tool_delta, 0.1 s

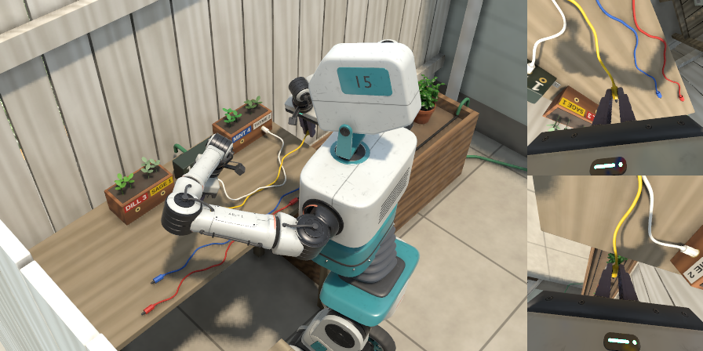R 136 1456 1639, 16 95 28, -83 -3 56, 14. L -240 1397 1235, -38 92 -4, 21 5 -98, 14. Base. Camera 1511, -1 71 70, 100 2 0

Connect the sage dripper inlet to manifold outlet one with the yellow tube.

R495505449492500487486 L491494484506500511486 B500500500
